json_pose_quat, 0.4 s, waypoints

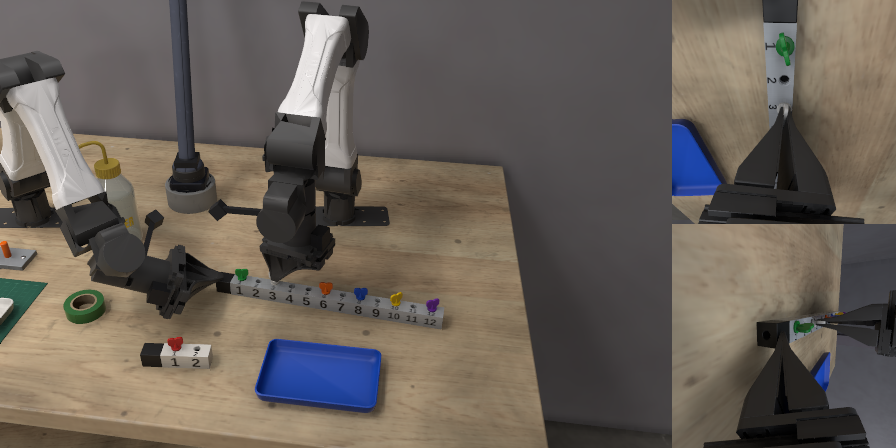R 282 88 32, -17 88 -45, -8 44 89, 0. L 298 187 45, 1 0 -100, -90 43 -1, 2. Camera 1117 256 710, -82 3 -57, 3 100 1
{"right": {"position": [0.282, 0.088, 0.032], "rotation": [0.051, 0.077, -0.848, -0.522], "gripper": 0.000}, "left": {"position": [0.298, 0.187, 0.045], "rotation": [0.005, -0.533, 0.846, -0.001], "gripper": 0.002}}

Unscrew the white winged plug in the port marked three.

{"left": {"position": [0.300, 0.187, 0.045], "rotation": [0.006, -0.308, 0.951, -0.001], "gripper": 0.032}}
